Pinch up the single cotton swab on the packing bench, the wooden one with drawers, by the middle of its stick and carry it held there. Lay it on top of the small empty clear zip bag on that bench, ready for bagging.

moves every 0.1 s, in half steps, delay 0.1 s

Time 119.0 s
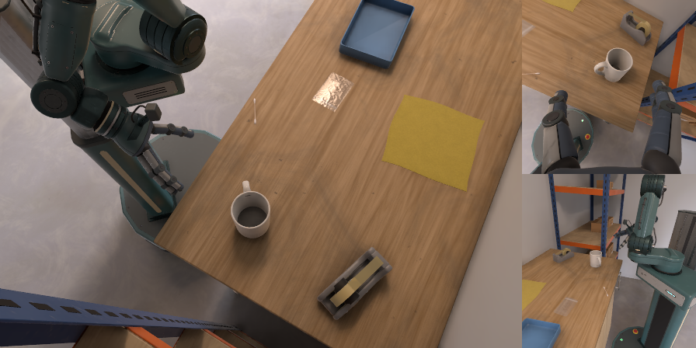C568 R452663322571567478492477403106t500437622i510562623m490562623e438588368

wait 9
R502500503500498500500t500501500i500499500m500499500
R508504519497492502500t500509500i500491500m500491500
R517508539492482506500t500512500i500488500m500488500
R527514564485470510500t500511500i500489500m500489500
R535520580482460512500t500508499i500490499m500490499
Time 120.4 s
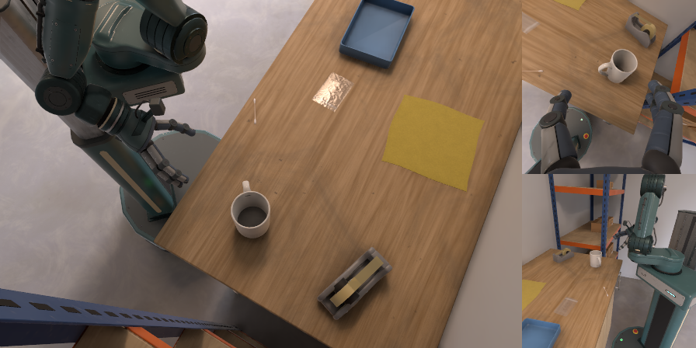C568 R454664326571567481498474403096t500444623i510555624m490555624e440587370

R539526589479454515500t500507499i500489497m500489497e521498556
R542530593477448516500t500506500i500489494m500489494e515502565
R539536592475444517500t500506498i500487488m500487488e509502562
R537540586474442518500t500507495i500488488m500488488e505502557
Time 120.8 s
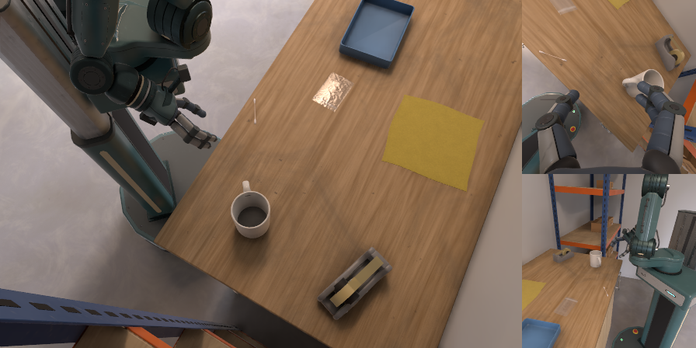C568 R462670344568573493533461414072t500454622i510541621m490541621e444587382

R533542577474442518500t500508492i500489491m500489491e499504552
R531546571474442518500t500509490i500490496m500490496e493506543
R527548561474442518500t500511490i500491499m500491499e492508530
R525552553475444517500t500509493i500488500m500488500e495510518
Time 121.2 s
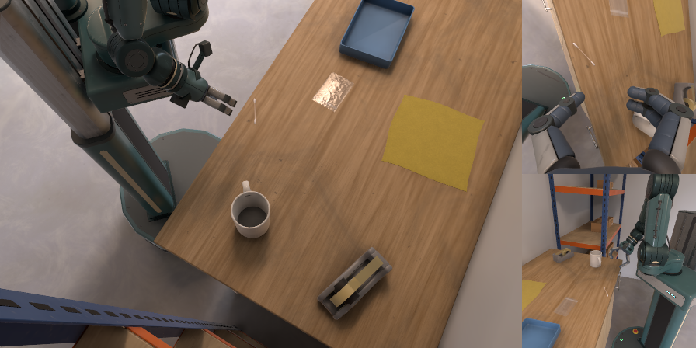C568 R469679362558581505569454445049t500463615i510527609m490527609e444588393

R521552541475446517500t500507497i500495500m500495500e500516507
R517550532477450516500t500505499i500495500m500495500e506516501
R513542523482460512500t500505500i500497500m500497500
R506530513487472509500t500510500
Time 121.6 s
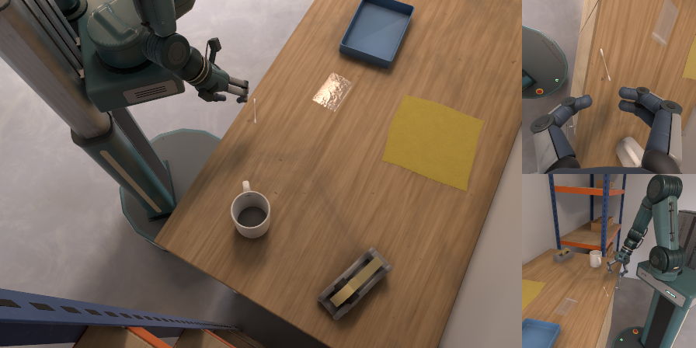C568 R474690372544589510589457486030t500473608i510518609m490518609e444591394

R503514505493486505500t500507500
R500504500498496501500t500506500
Rt500504500
Rt500501499i500498499m500498499
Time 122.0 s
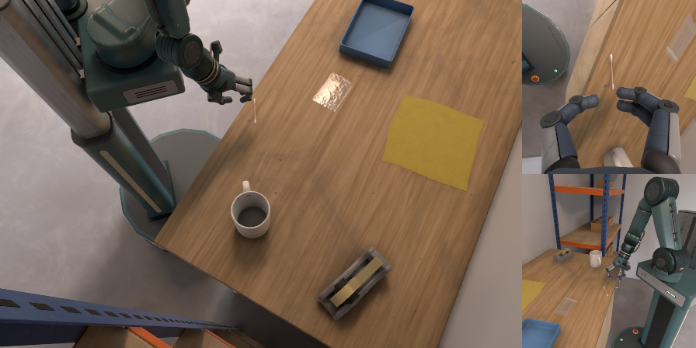C568 R474695374539591510592461500019t500482608i510515609m490515609e445592394

Rt500502500i500500499m500500499
R501500497t500501500
R502500496i500501500m500501500
R501500494
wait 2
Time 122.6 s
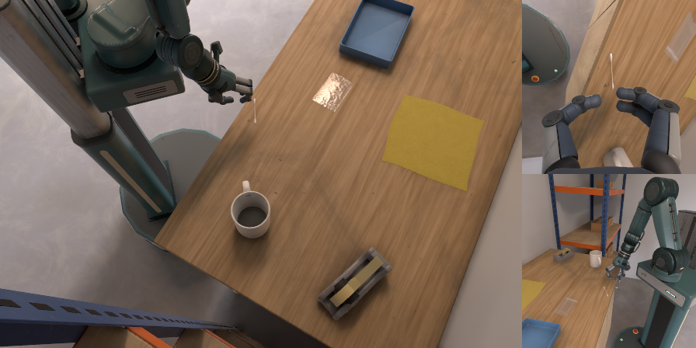C568 R475695373539591510592461500017t500484608i510515609m490515609e445592393

hold
R506504501499500506500
R514510503496500512500
R522516504495500521500
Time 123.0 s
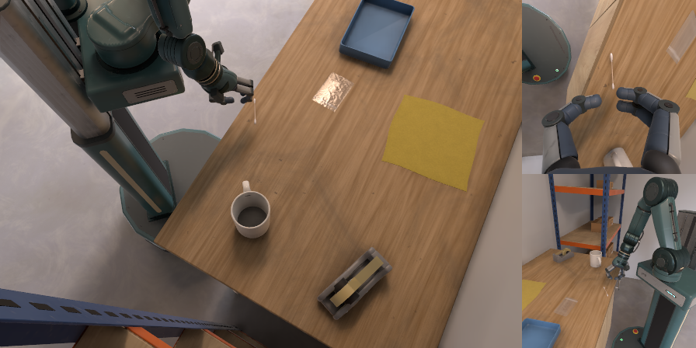C568 R475695373537593510593463500017t500484608i510515609m490515609e446592394

R525524505494500526500e540510502
R528532505493500529500e549512498
R528536505492498530500e563516489
R524540503492500530500e571520480
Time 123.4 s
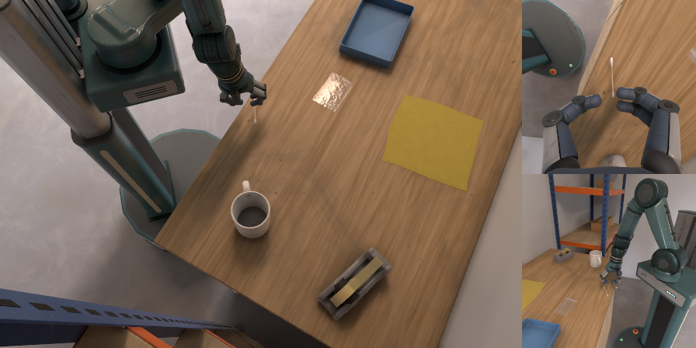C568 R480701375518598505598482502017t500484608i510515609m490515609e454594394

R518542502493500525500e563524479
R513538501494500516500e549526486
R507530500497500509500e528524495
R500524500499502506500
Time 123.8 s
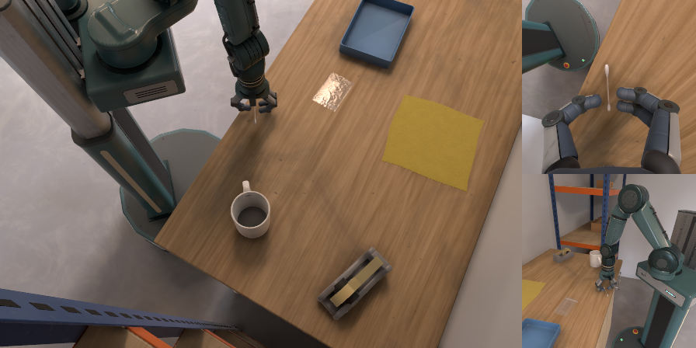C568 R484710375501600500600499504017t500484608i510515609m490515609e468599390

R497518499
R499510498500500500500
hold
hold
Rt500504501i500496501m500496501
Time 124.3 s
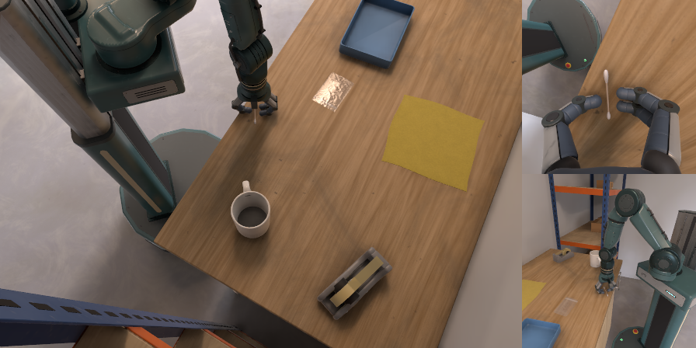C568 R484713376500600500600500503016t500484608i510515609m490515609e470602389

hold
Rt500504500i500496500m500496500
Rt500503500i500495500m500495500
Rt500503500i500495500m500495500
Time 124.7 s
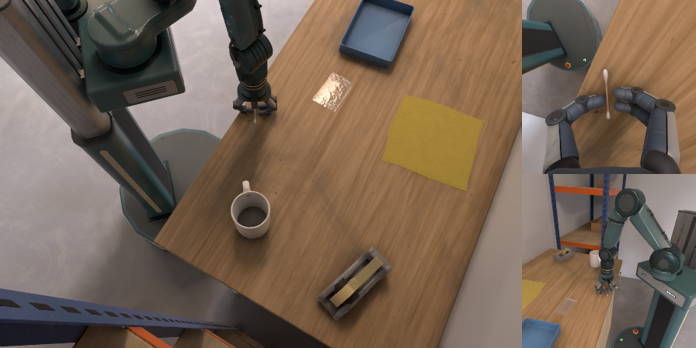C568 R484713376500600500600500503009t500488608i510512609m490512609e470602389

hold
Rt500503501i500496501m500496501
Rt500503501i500496501m500496501
Rt500503501i500496501m500496501
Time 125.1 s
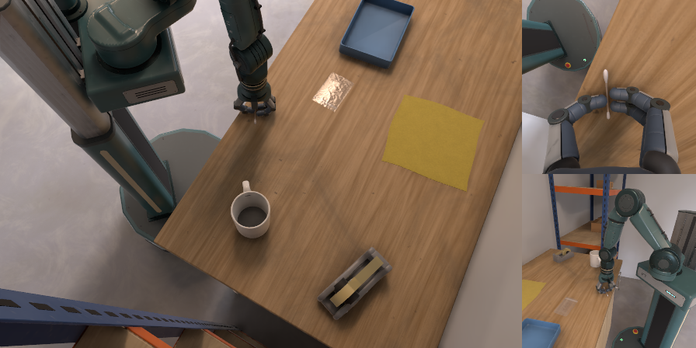C568 R484713376500600500600500503001t500491608i510507609m490507609e470602389

Rt500504500
Rt500500499i500500499m500500499
Rt500502498i500498498m500498498
R499500498
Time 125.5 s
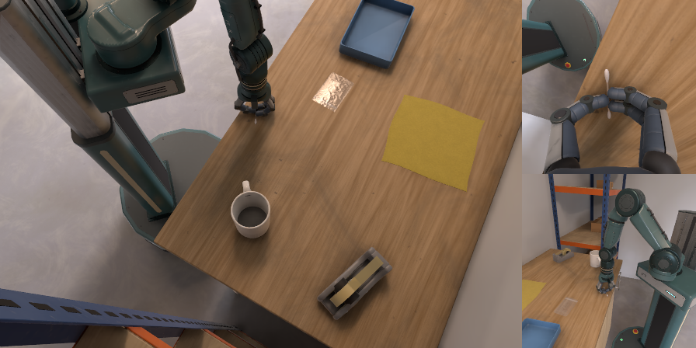C568 R484713376500600500600500503000t500493608i510505609m490505609e470602389

R499492498
R497486499
R497482499
R498478497
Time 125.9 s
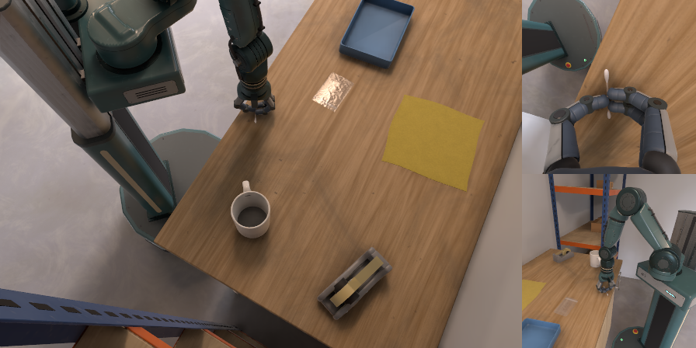C568 R484711376500600500600500503000t500493607i510505608m490505608e470601390

R498474497
R499474498
R499476498
R499484498
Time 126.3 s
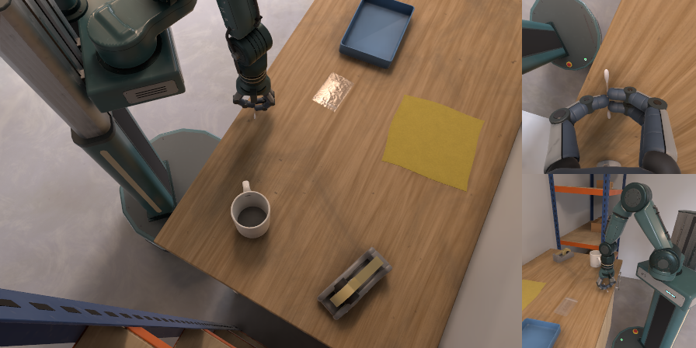C568 R484706376500600500600500503000t500493607i510505608m490505608e467597392

R499492498
hold
hold
hold
R503494501491502494500
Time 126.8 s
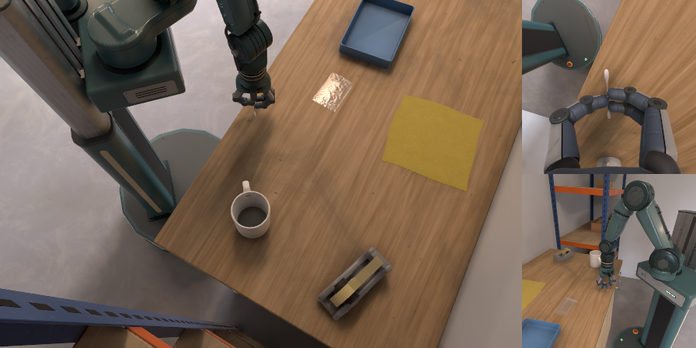C568 R484704376500600500600500503000t500493607i510505608m490505608e465596393

R508486502482504488500
R519478506475508481500
R530474511471514476500
R548472518474520469500
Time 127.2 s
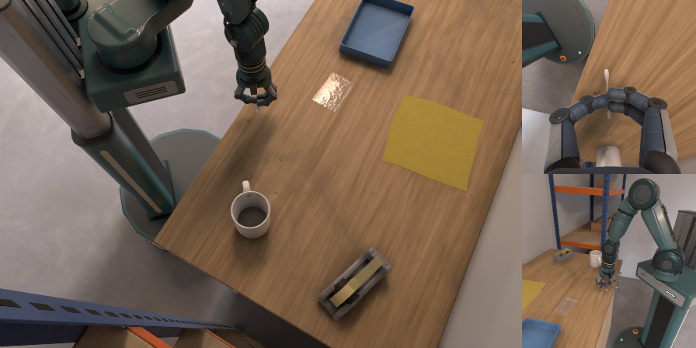C568 R487701376507599488600493500000t500493607i510505608m490505608e462594400

R572470523481526465500
R592476524491532465500
R602488525504534471500
R605502525514534478500
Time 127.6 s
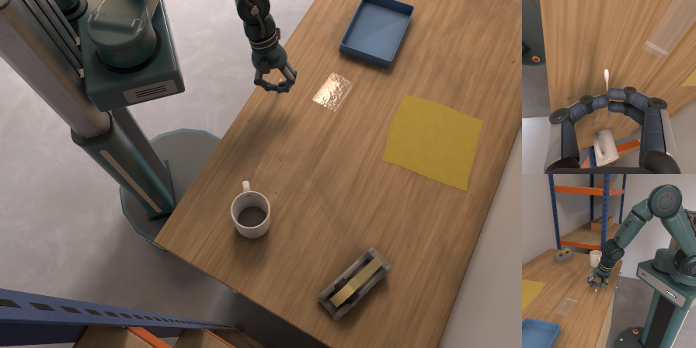C568 R501696381526592471594469485000t500493607i510505608m490505608e455599412

R606514527521532485500
R593524523527530501500e583532490
R576532516532526519500e596534473
R556534510535520530500e592538464
